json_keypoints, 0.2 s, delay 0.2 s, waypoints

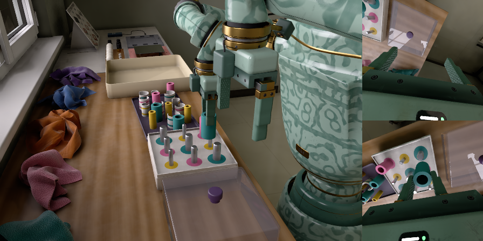R 474 -16 181, 0 0 -100, 20 98 0, 38. L 528 229 309, 0 0 -100, 0 100 0, 110. Base. Camera 774 638 552, -29 -83 -47, -94 34 -2
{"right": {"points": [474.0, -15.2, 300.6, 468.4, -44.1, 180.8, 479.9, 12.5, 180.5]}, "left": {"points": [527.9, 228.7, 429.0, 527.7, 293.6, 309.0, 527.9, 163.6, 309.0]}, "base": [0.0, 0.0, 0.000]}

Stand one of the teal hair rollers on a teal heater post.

{"right": {"points": [461.1, -12.2, 294.8, 455.6, -38.7, 175.0, 465.6, 12.2, 174.5]}, "left": {"points": [527.6, 228.6, 428.9, 527.5, 293.6, 308.9, 527.7, 163.6, 308.9]}, "base": [0.3, 0.5, 0.000]}
